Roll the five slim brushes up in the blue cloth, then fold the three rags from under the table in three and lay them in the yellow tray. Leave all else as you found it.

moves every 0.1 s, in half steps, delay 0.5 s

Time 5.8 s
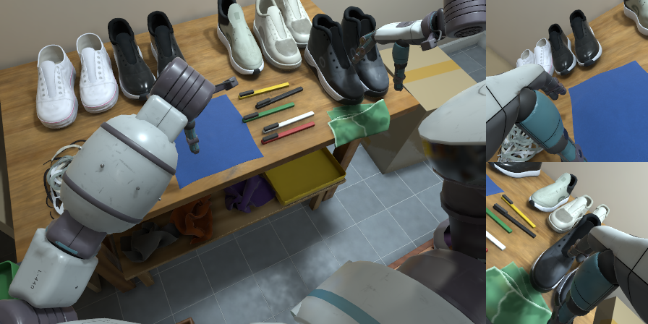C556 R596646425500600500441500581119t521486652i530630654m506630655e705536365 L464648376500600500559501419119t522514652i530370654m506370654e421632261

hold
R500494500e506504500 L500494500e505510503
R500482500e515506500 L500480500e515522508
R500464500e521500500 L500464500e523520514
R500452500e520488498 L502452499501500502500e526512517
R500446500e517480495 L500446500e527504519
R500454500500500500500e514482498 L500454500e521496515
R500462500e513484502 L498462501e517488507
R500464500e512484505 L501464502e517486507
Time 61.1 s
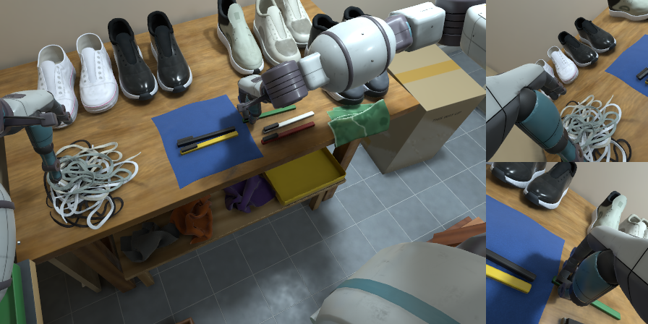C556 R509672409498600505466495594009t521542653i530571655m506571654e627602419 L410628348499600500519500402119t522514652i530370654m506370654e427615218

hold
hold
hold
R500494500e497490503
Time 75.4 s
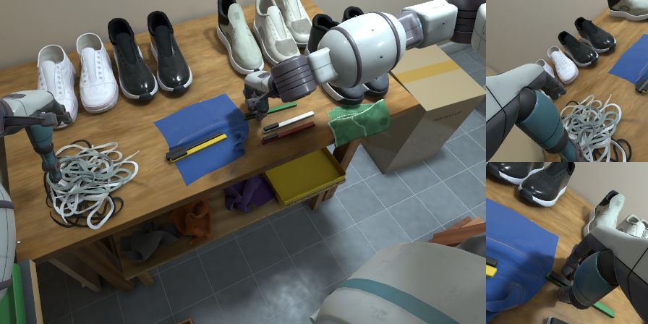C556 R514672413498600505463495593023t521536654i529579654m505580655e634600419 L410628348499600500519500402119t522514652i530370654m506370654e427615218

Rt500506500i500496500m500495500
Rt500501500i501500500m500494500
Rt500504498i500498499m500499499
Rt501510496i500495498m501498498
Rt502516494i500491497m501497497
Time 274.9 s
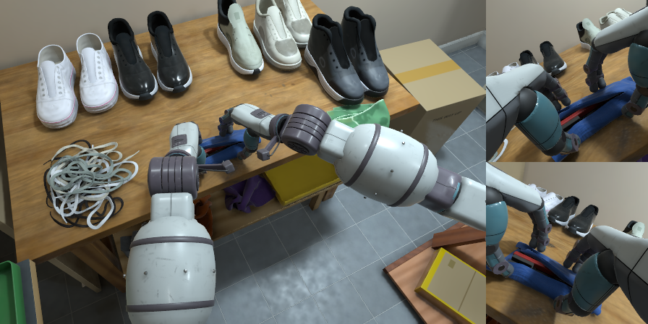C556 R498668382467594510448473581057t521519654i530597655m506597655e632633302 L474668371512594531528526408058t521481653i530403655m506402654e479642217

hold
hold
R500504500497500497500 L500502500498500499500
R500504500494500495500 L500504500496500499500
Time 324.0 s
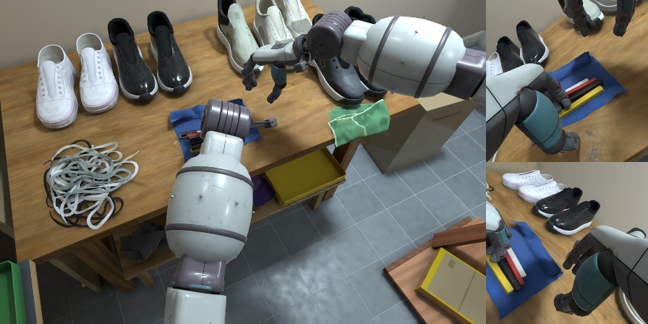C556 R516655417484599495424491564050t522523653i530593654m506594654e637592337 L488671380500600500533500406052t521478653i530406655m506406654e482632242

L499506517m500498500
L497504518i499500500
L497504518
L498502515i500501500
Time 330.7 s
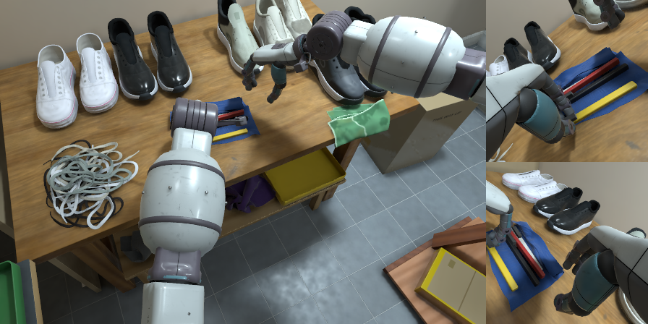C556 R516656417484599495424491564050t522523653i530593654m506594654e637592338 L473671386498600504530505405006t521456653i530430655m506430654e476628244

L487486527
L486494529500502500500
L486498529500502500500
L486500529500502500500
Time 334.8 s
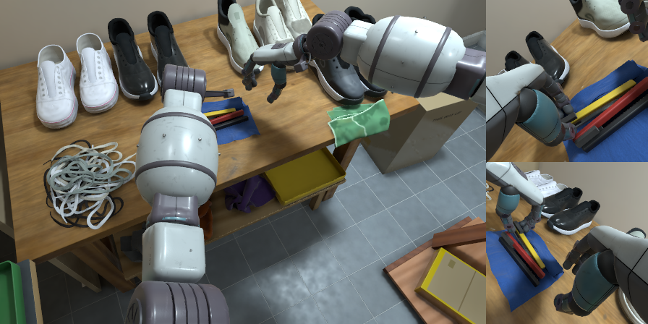C556 R516655417484599495424491564050t522523653i530593654m506594654e637592338 L465667404492600503526505403018t521462653i530423654m506423654e479615262

L499470502501500496500e485488500
L500466506502502491500
L498464513502508487500
L499470517504514484500
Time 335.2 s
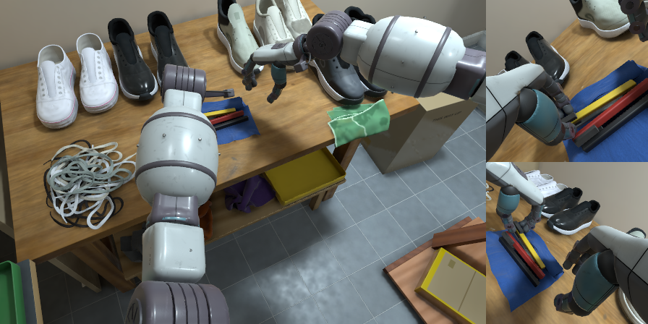C556 R516655417484599495424491564050t522523653i530593654m506594654e637592338 L465667404492600503526505403017t521461653i530423654m506423654e478615262

L499476519502514487500
L500484515503510491500
L500492508
hold
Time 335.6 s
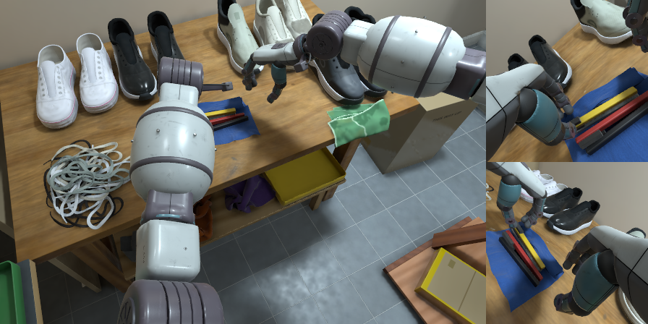C556 R516655417484599495424491564050t522523653i530593654m506594654e637592338 L465661405495600504525505403017t521461653i530423654m506423654e476613263

hold
hold
hold
hold
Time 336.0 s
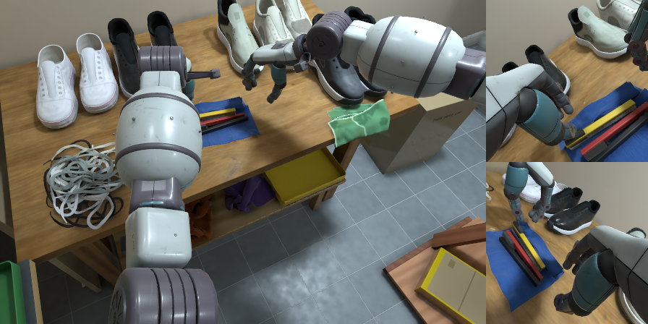C556 R516655417484599495424491564050t522523653i530593654m506594654e637592337 L466656409505600506517505402017t521461653i530423654m506423654e475609266

hold
L499502498
hold
hold
hold
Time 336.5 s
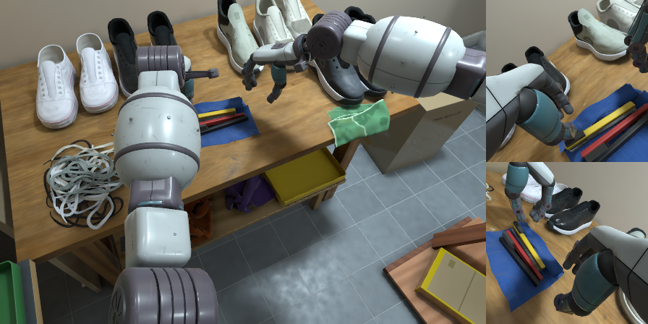C556 R516655417484599495424491564050t522523653i530593654m506594654e637592337 L466656409505600506517505402017t521461653i530423654m506423654e475609266

L502502506496498499500t500502500i500498500m500498500
L504506513492494500500t500503500i500496500m500497500
L509508522488490502500m500497500
L512512526484490501500
L510514526482488501500
L508514527484488503500
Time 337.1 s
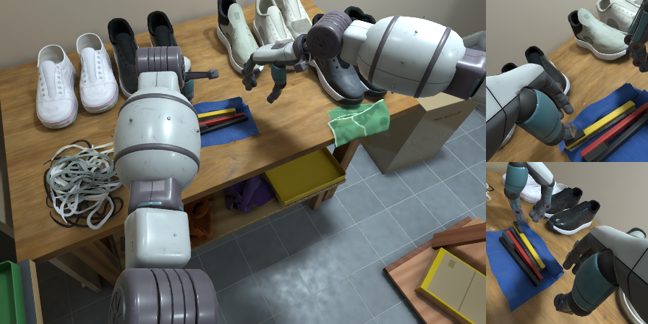C556 R516655417484599495424491564050t522523653i530593654m506594654e637592337 L465656409506600506517505402017t521461653i530423654m506423654e475609266

L507516525487488504500
L508518519489490503500
L505522511492494502500
L504526505
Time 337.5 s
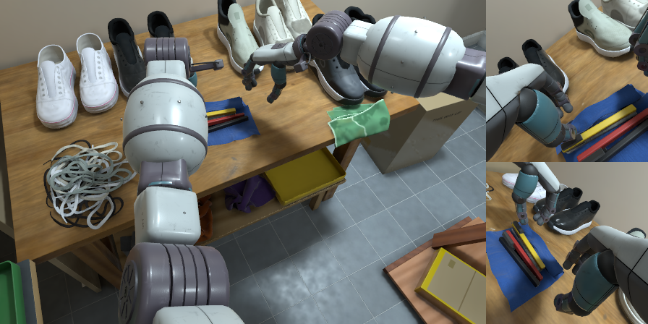C556 R516655417484599495424491564050t522523653i530593654m506594654e637592337 L467658412505600498522497403023t521464653i530420654m506420654e479603274

L502528501
L500528500
L501522502
L502514501e499490504
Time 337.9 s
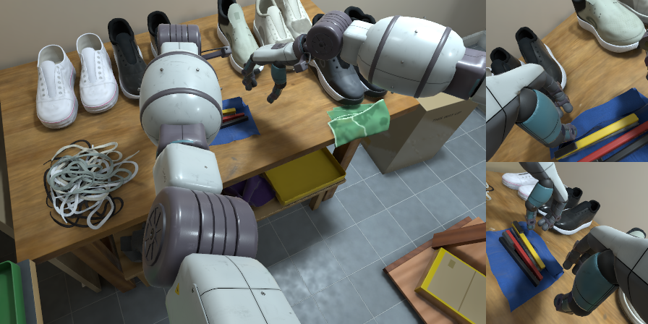C556 R516655417484599495424491564050t522523653i530593654m506594654e637592337 L469662416505599487531487406024t521464653i530419654m506420654e488591286

L501506502
L498504499
L500500500
hold
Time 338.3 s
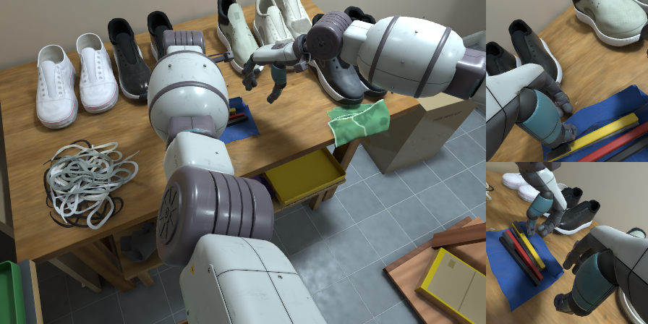C556 R516655417484599495424491564050t522523653i530593654m506594654e637592337 L469669417505599486532485406024t521464653i530419654m506420654e493587290

hold
hold
hold
L501498502
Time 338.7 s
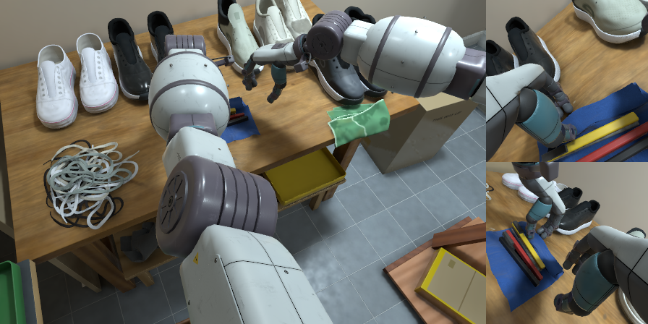C556 R516655417484599495424491564050t522523653i530593654m506594654e637592338 L469670417504599486532486406024t521464653i530419654m506420654e492586290

hold
hold
hold
L501504498498500499500t500497500i500501500m500502500
Lt500493500i500504500m500505500
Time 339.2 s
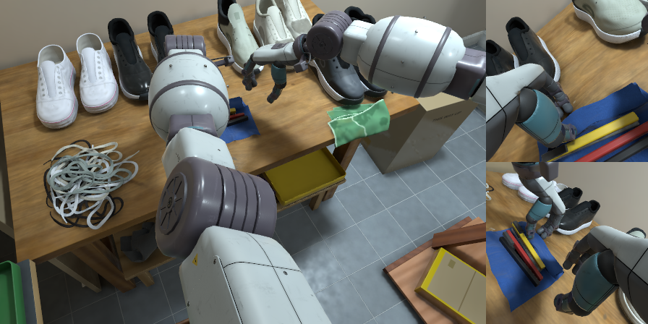C556 R516655417484599495424491564050t522523653i530593654m506594654e637592338 L469670417504599486532486406024t521464653i530419654m506420654e492586290

L501502498
L499502496t500494500i500504500m500505500
L499502496t500495500i500504500m500505500e484512488
L501500496502500501500t500495500i500504500m500505500e475522478
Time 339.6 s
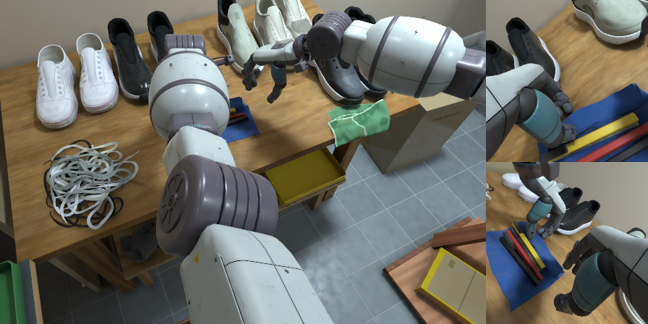C556 R516655417484599495424491564050t522523653i530593654m506594654e637592337 L469670417504599486531485406024t521464653i530419654m506420654e492586290

L502500493507500502500t500495500i500504500m500505500e472536469
L502498493509500502500t500495500i500504500m500505500e473542464
L502496493509500502500t500495500i500504500m500505500
L502502493507500502500t500495500i500505500m500505500
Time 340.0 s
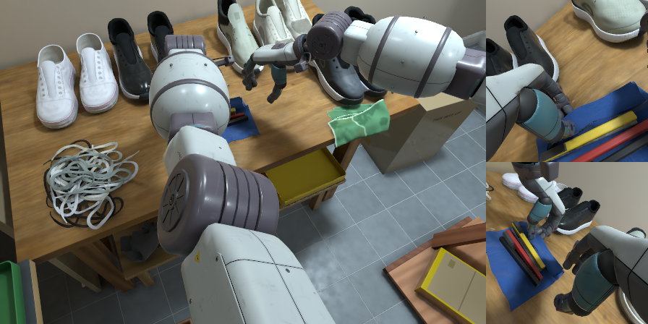C556 R516656417484599495424491564050t522523653i530593654m506594654e637592338 L470670417505599485531484406011t521456654i530424654m506426655e493586291

L503498497507500502500t500494500i500505500m500506500
L501498498505500503500i500506500m500506500
Lt500497499i500507499
L499500498502500499500i500508498
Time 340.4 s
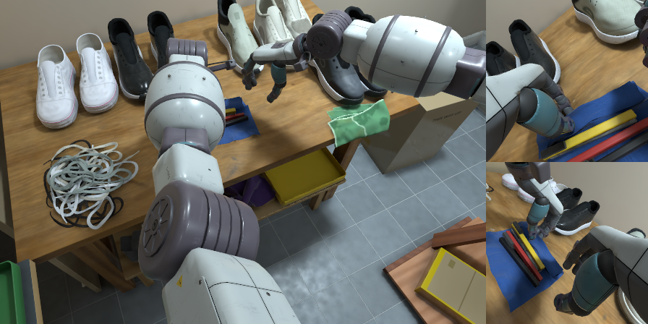C556 R516656417484599495424491564050t522523653i530593654m506594654e637592337 L470670415503600491532490406000t521450654i530430655m506433655e486594283

Lt501489497m501504498
L500502500t501483495i499508497m501505497
Lt502478493i499511495m501506496
hold
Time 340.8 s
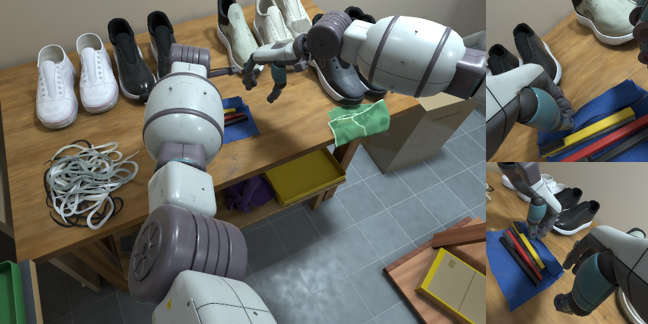C556 R516655417484599495424491564050t522523653i530593654m506594654e637592338 L470670415501600494532494405000t521449655i530432656m505437656e484598280

hold
Lm500506497
L500498500
L498494501502500501500
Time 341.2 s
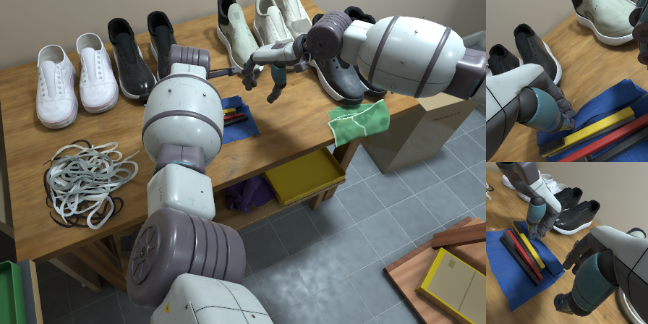C556 R516655417484599495424491564050t522523653i530593654m506594654e637592337 L470670415502600495532494405000t522449655i530433656m506439655e483598279

L497490503
L497484505505500503500
L498480507507500502500
L497480505507500502500
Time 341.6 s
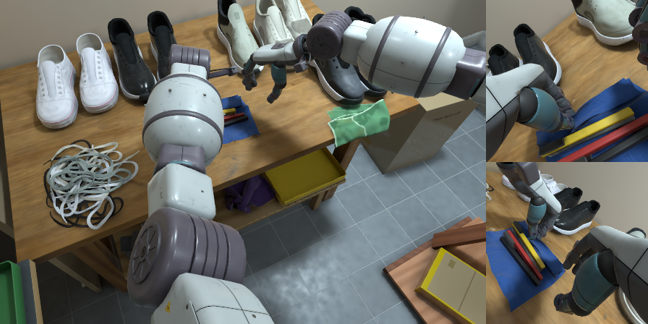C556 R516655417484599495424491564050t522523653i530593654m506594654e637592337 L470670415502600495532494405000t522448655i530432655m506438655e483598279

L497480505507500502500
L498478507507500502500
L497480505505500503500
L497484505504500501500
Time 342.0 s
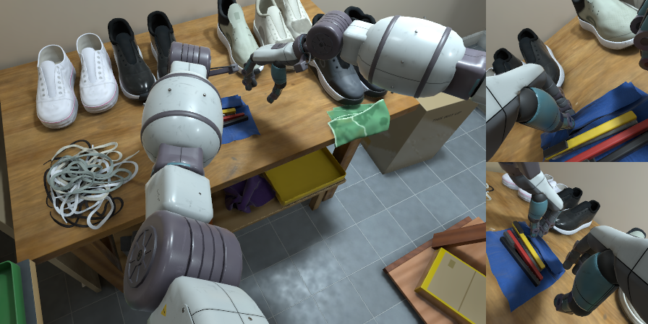C556 R516655417484599495424491564050t522523653i530593654m506594654e637592338 L469666416500600498532498405000t522448655i530432655m506438655e481599278

L497490503
L498496501502500499500
hold
hold
